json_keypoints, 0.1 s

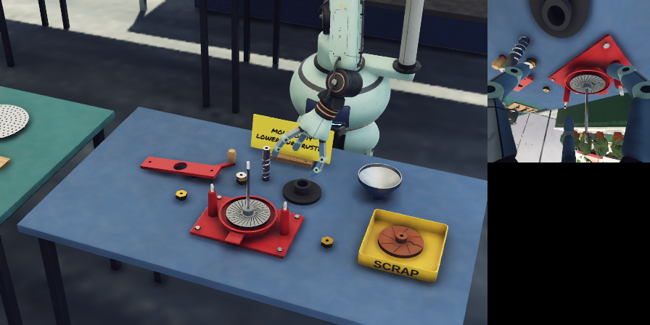R 482 17 943, 23 -42 -88, 96 25 13, 117, tips 0 -67 147, 57 33 146, -58 33 146. Base. Camera 2041 475 2047, -77 -30 -57, -36 93 0
{"arm": {"points": [454.3, 67.2, 1048.8, 416.5, -0.2, 934.2, 547.8, 34.7, 952.4], "thumb": [0.0, -66.6, 146.7], "index": [57.3, 33.2, 146.4], "middle": [-57.7, 33.5, 146.4]}, "base": [0.0, 0.0, 0.000]}

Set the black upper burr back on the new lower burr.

{"arm": {"points": [426.0, 80.2, 1018.3, 389.8, 13.2, 902.8, 521.3, 49.0, 922.9], "index": [57.6, 33.3, 146.4], "middle": [-57.9, 33.4, 146.2]}, "base": [-0.1, 0.0, 0.000]}
